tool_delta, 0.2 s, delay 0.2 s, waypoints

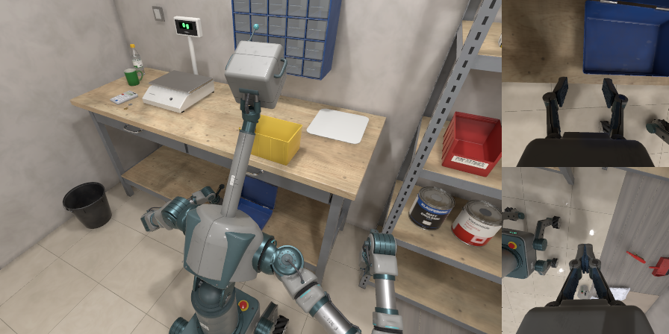R 367 908 504, 4 98 17, 96 1 -29, 0. L -211 1258 1139, 28 90 34, 86 -8 -50, 60. Base. Camera 1637, -2 64 77, 100 3 0

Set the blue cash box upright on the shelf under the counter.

R500501501500500500501 L494501497500500500500 B500500500
